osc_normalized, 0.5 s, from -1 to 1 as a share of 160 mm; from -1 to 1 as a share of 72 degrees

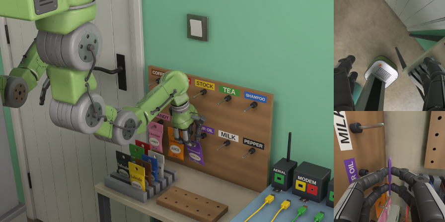R 620 -201 169, 35 -3 -94, -93 9 -35, 0, tips 18 -6 147, 18 9 147, -18 8 146, -18 -7 146. L 515 274 266, 0 0 -100, 63 -78 0, 126, tips 18 74 147, 18 -74 147, -18 -74 147, -18 74 147. Base. Camera -792 -1027 1011, 76 50 -41, 54 -84 -3

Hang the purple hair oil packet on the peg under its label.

[0.163, -0.016, -0.004, -0.009, -0.071, 0.000, 1.00, 0.000, 0.000, 0.000, 0.000, 0.000, 0.000, 0.000, 0.000, 0.000, 0.000, 0.000, 0.000, 0.000, 0.000, 0.000, 0.000, 0.000, 0.000, -1.00, 0.000, 0.000, 0.000, 0.000, 0.000, 0.000, 0.000, 0.000, 0.000, 0.000, 0.000, 0.000, 0.000, 0.000, 0.000]
